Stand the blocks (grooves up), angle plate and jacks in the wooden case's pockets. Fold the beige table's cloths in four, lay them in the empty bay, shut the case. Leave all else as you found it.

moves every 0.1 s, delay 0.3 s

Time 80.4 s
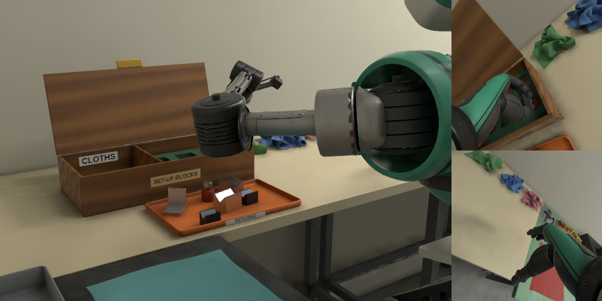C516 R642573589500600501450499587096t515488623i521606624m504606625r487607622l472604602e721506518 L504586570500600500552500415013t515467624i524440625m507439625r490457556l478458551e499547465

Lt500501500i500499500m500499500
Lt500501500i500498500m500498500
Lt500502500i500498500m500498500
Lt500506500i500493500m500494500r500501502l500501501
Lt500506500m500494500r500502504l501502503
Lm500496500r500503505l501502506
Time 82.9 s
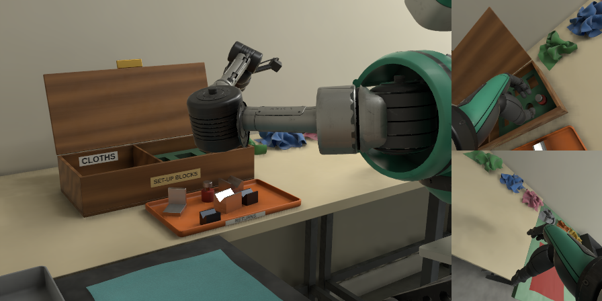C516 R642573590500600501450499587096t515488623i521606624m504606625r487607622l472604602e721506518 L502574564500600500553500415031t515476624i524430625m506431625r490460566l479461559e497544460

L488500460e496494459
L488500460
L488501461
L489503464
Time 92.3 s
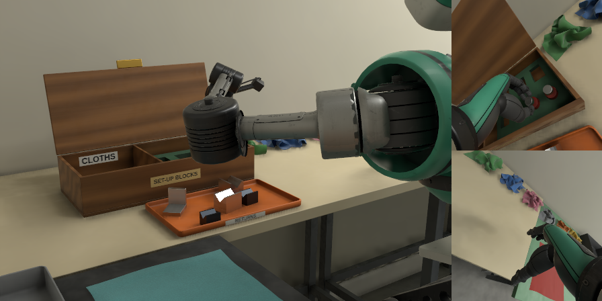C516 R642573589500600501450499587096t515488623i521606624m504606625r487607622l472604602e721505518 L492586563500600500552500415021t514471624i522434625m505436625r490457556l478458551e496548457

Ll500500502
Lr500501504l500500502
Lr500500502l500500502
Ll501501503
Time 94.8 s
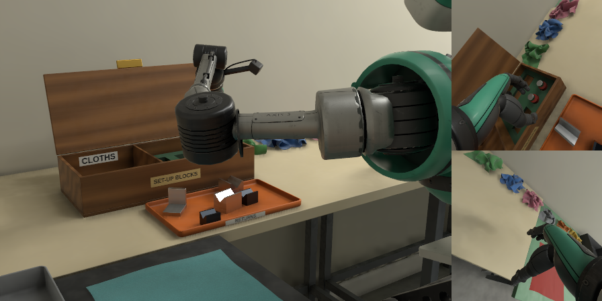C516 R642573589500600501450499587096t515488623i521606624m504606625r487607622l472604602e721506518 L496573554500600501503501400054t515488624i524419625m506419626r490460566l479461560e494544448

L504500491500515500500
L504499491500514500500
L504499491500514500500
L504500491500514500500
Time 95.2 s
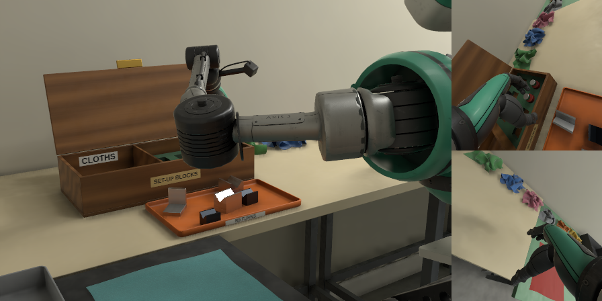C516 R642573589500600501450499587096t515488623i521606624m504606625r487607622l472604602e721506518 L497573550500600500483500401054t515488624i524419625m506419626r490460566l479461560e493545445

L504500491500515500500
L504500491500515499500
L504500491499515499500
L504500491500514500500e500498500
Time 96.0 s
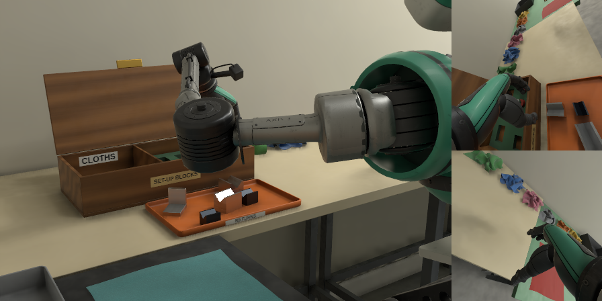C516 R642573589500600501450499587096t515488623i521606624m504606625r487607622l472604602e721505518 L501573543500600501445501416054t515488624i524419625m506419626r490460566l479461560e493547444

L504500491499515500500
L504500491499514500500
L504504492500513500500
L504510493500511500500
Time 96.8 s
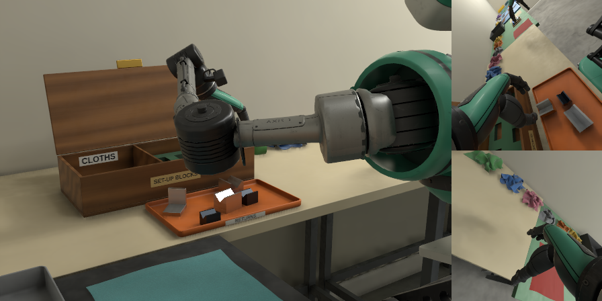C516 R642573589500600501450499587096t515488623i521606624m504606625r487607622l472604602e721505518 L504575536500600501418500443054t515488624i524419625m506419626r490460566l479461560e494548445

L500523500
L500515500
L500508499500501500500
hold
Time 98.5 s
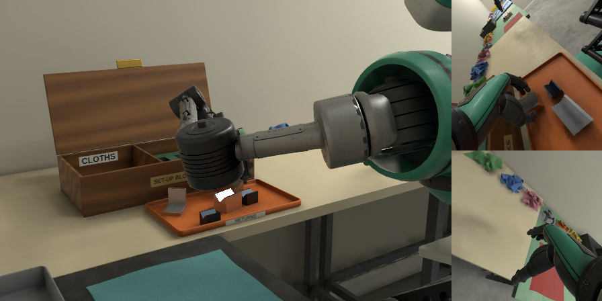C516 R642573589500600501450499587096t515488623i521606624m504606625r487607622l472604602e721506518 L504597536500600499416499445048t515484624i524422625m506421625r490460566l478461560e494554444

Lt500494500i500505500m500505500
hold
Li500505500
Lt500495500i500505500m500504500
Lt500500499i500505500m500504500
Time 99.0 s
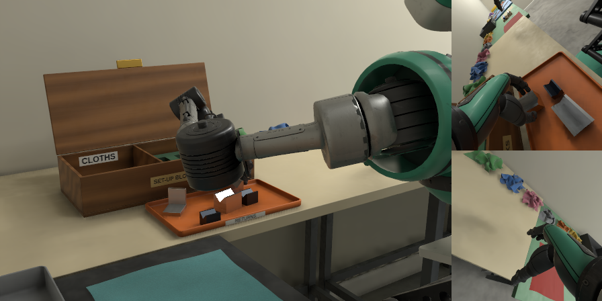C516 R642573589500600501450499587096t515488623i521606624m504606625r487607622l472604602e721506518 L505598536500600499416499445044t515483625i524424625m506424625r490460566l478461560e494554444

Li500505500m500504500
Lt500501500i500499500m500504500
Lt500493499i500503499m500502499
Lt502477495i499510497m499508497r500500497l501500498
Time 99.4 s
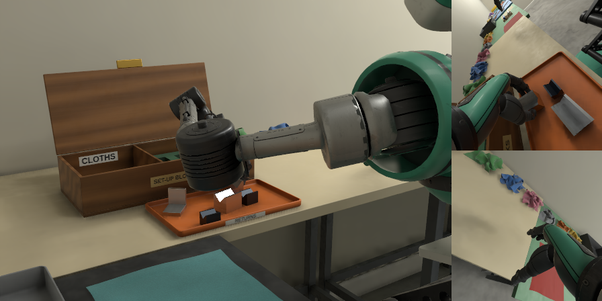C516 R642573589500600501450499587096t515488623i521606624m504606625r487607622l472604602e721506518 L504598536500600499416499445036t515480624i524429625m506429625r490460566l478461560e494554444

Lt503464488i498517495m499514494
Lt504461485i498519494m499517493r500500497l501500497
Li497520494m500518493r500500497l501500497
Lt504463486r500500497
Lm499518493r500500497l500500498
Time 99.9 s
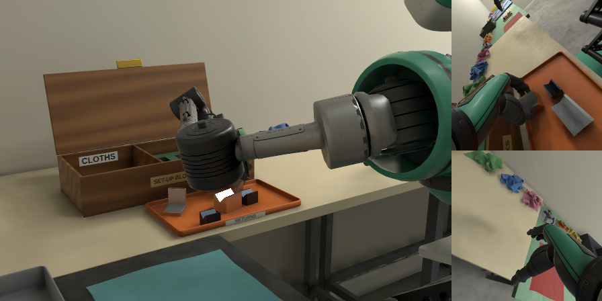C516 R642573589500600501450499587096t515488623i521606624m504606625r487607622l472604602e721506518 L504598536500600499416499445033t515478624i524430625m506430625r490460564l479461558e494554444

L501499500500501500500i498520494r500500497l500500498
hold
Lr500499497l500499498
hold
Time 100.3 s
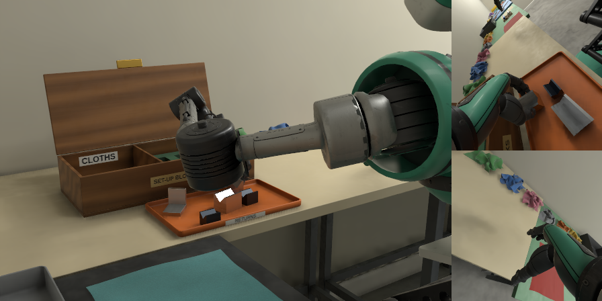C516 R642573589500600501450499587096t515488623i521606624m504606625r487607622l472604602e721506518 L504598536500600499416499445032t515477624i523431625m507430624r490460561l479461555e494554444

L500496500
L500491500t504462485r500499499l500499498
L501483500
L501474499
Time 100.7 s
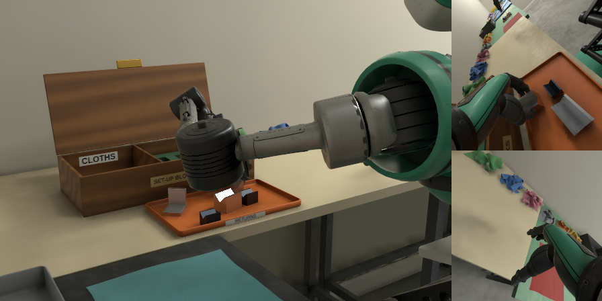C516 R642573589500600501450499587096t515488623i521606624m504606625r487607622l472604602e721506518 L505598536500600499416499446032t515477624i523431625m506431624r490459557l479460553e494554444

L501463498r499499499
L501456498
L502454499
L501458500500499499500e499485505
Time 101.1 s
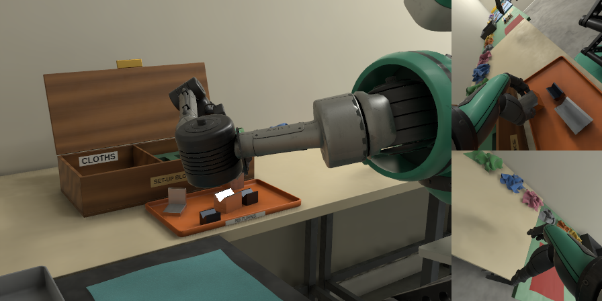C516 R642573590500600501450499587096t515488623i521606624m504606625r487607622l472604602e721506518 L505591536500600499416499446032t515477624i523431625m506430625r490458557l478459551e494553444

L499466503500496499500
L496475505500493500500
L493486509500489500500
L491493512500487500500
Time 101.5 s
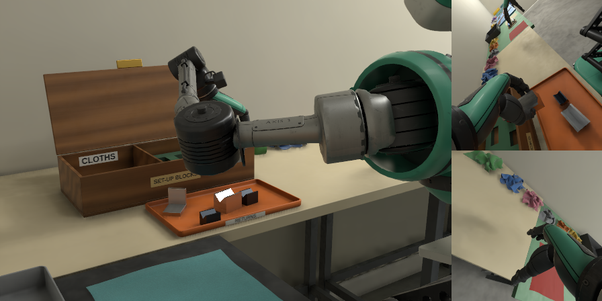C516 R642573589500600501450499587096t515488623i521606624m504606625r487607622l472604602e721505518 L505574535500600499417499445032t515477624i523431625m506430625r490458556l478459551e494548446

L490498514500485500500
L490498514500485500500
L490497514500485500500
L491497514500485501500
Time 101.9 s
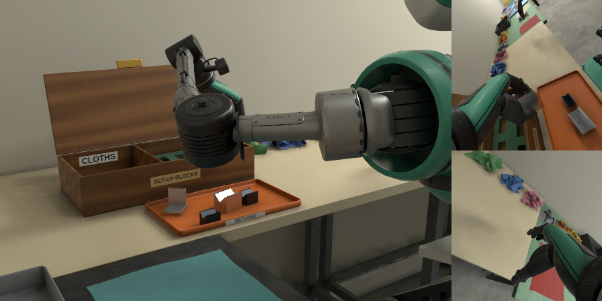C516 R642573589500600501450499587096t515488623i521606624m504606625r487607622l472604602e721505518 L502570539500600498426499433032t515477624i523431625m506430625r490458556l478459551e494546447

L491498513501485501500
L491498513501485501500
L490499513500485500500
L490498514500486500500
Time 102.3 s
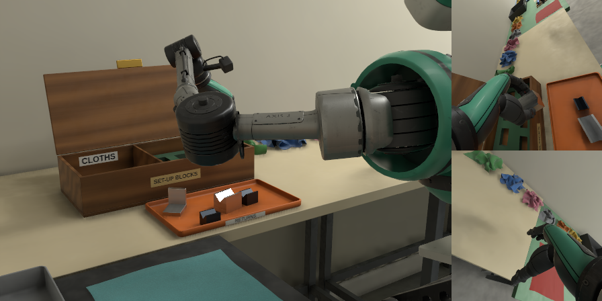C516 R642573589500600501450499587096t515488623i521606624m504606625r487607622l472604602e721505518 L498570545500600498442499419032t515477624i523431625m506430625r490458556l478459551e494545449

L491498514501486500500
L491497514501485501500
L491498513500485501500
L490497513500485500500e501494506
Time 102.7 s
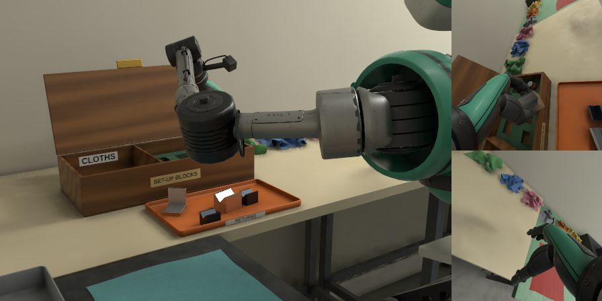C516 R642573589500600501450499587096t515488623i521606624m504606625r487607622l472604602e721505518 L494570551501600499459499409032t515477624i523431625m506430625r490458556l478459551e494545451

L490498514500485500500
L490498514501485501500
L491498514500485501500t503463485r500499500
L491497513500485500500
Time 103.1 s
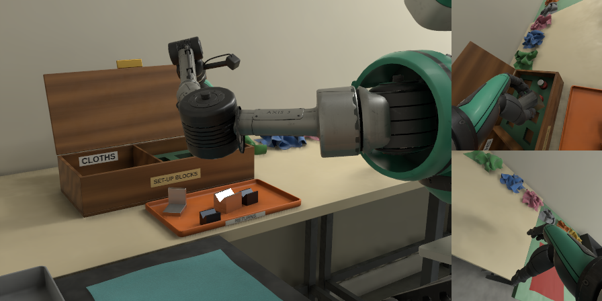C516 R642573590500600501450499587096t515488623i521606624m504606625r487607622l472604602e721505518 L490570557501600499480499402032t515477624i523431625m506430625r490458556l478459551e495544454

L491497513500485500500
L491498513501486501500
L491498514501486501500
L490498514500485501500
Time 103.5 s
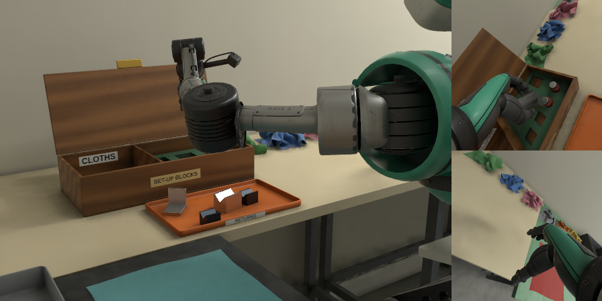C516 R642573590500600501450499587096t515488623i521606624m504606625r487607622l472604602e721505518 L486570562501600499500499400032t514477624i523431625m506430625r490457556l478459551e496542458

L491498514500485500500
L491498513500485500500
L491498513500485501500
L490498513500485501500
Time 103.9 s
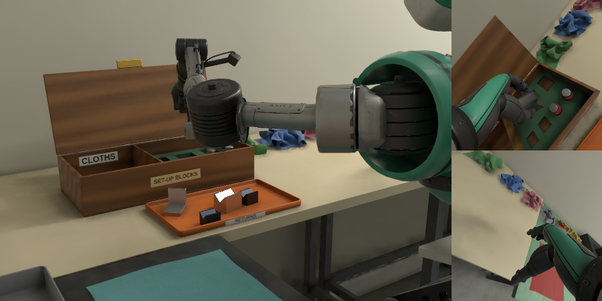C516 R642573589500600501450499587096t515488623i521606624m504606625r487607622l472604602e721505518 L481570568501600499521499402032t514477624i523431625m506430625r490457556l478459551e497541463

L491500513500486501500
L492504512501488500500
L494513510501491500500
L495523507500494501500e504505507
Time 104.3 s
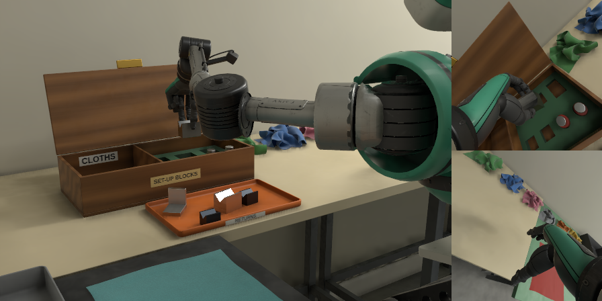C516 R642573590500600501450499587096t515488623i521606624m504606625r487607622l472604602e721505518 L477570574501600499541499409032t514477624i523431625m506430625r490457556l478459551e500540469

L497527505e503508504
L498524502500499501500e501508501
L500517501e500507500
L500510500e500504500
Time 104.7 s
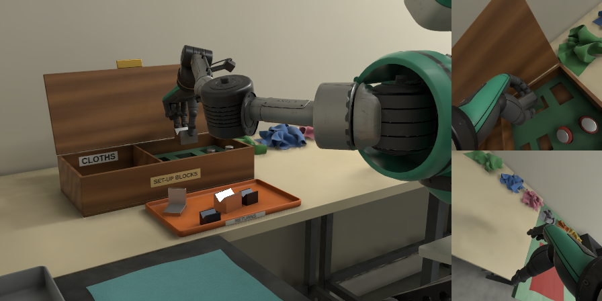C516 R642573590500600501450499587096t515488623i521606624m504606625r487607622l472604602e721505518 L475577578500600500551499414032t514477624i523431625m506430625r490457556l478459551e503541474

Le500502500
hold
hold
hold
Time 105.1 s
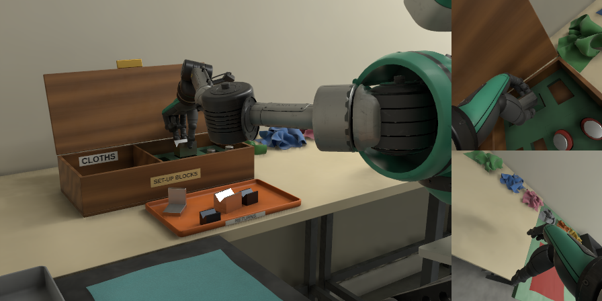C516 R642573590500600500450499587096t515488623i521606624m504606625r487607622l472604602e721506518 L474585578500600500551500414032t514477624i523431625m506430625r490457556l478459551e503544474

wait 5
L501498499501499500500
L501500499
L501502499
L500503500
L500503500
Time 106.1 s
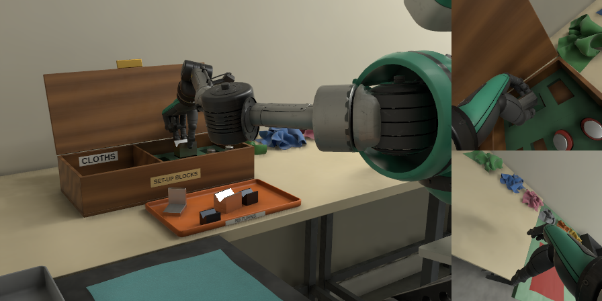C516 R642573590500600501450499587096t515488623i521606624m504606625r487607622l472604602e721506518 L475584578500600500551500414032t514477624i523431625m506430625r490457556l478459551e503544474

L500504499
L501502499
L501502499
L501502499
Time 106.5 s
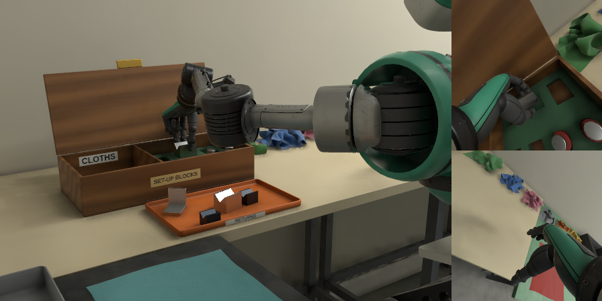C516 R642573590500600501450499587096t515488623i521606624m504606625r487607622l472604602e721506518 L475586579500600501552500415032t514477624i523430625m506430625r490457556l478459551e503545474

L501502499
hold
hold
L500500499t503472491i498516496m500514495
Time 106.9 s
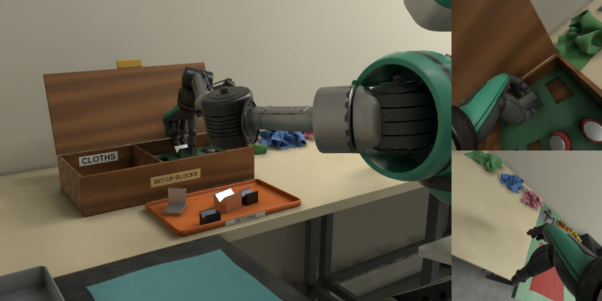C516 R642573590500600501450499587096t515488623i521606624m504606625r487607622l472604602e721506518 L475588579500600501552501415032t514477624i523430625m506430625r490457556l478459551e503546473

Lt501490498i499506499m500505499
Lt500501500i500499500m500499500
Lt500501500i500499500
Lt500502500i500499500m500498500
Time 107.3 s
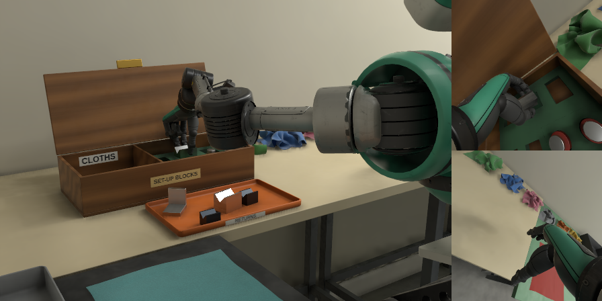C516 R642573590500600501450499587096t515488623i521606624m504606625r487607622l472604602e721506518 L475589579500600501552501415032t514477624i523430625m506430625r490457556l478459551e503546473

L500500500t500502500i500499500
Lt500504500i500497500m500496500
Li500496499m500495499
Li500498500
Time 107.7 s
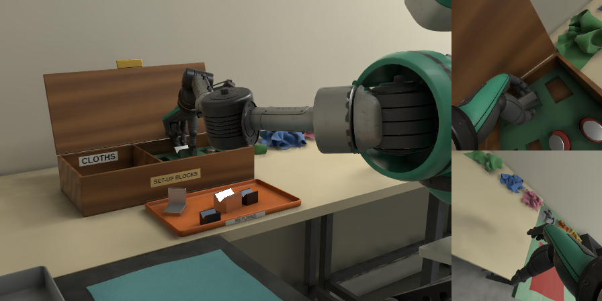C516 R642573589500600501450499587096t515488623i521606624m504606625r487607622l472604602e721506518 L475589578500600501552501414037t514479624i523427626m506428625r490457556l478459551e503546473

Li500501500m500495500
Lm499495500
Lm499494500
hold
hold
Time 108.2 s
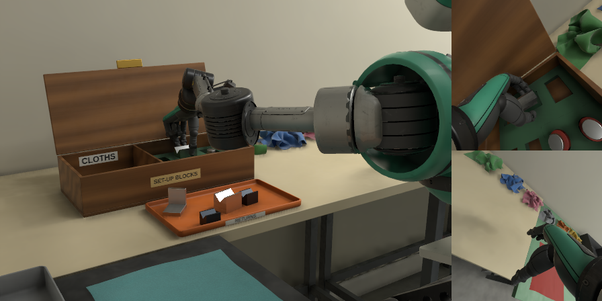C516 R642573589500600501450499587096t515488623i521606624m504606625r487607622l472604602e721506518 L475589578500600501552501415042t514483624i523425625m506427625r490457556l478459551e503546473

L499496501m500493500
L499491501
L499483501
L500476500
L502469496500499500500
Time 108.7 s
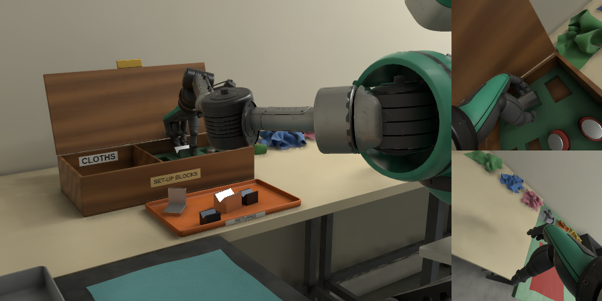C516 R642573589500600501450499587096t515488623i521606624m504606625r487607622l472604602e721506518 L475588578500600501552501415043t514483624i523425626m505425624r490457556l478459551e503546473

L504467491m501503501r500501502l500501502
L508475480500498500500m501505501r500500504l501502505e489489481
L512486471500497500500t501504500i500495500m501500500r500501505l500501504
L515496463499495500500r500501503
